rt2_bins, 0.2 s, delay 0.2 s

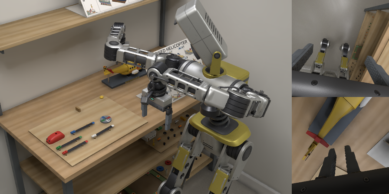R -25 -681 158, 0 -1 -100, -74 67 0, 20. L 403 2 322, 0 0 -100, 0 -100 0, 110. Base. Camera 1305 817 1200, -61 -59 -54, -70 71 2

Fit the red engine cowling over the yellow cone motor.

0 172 141 122 128 129 111 209 128 128 128 128 128 128 0 128 128 128
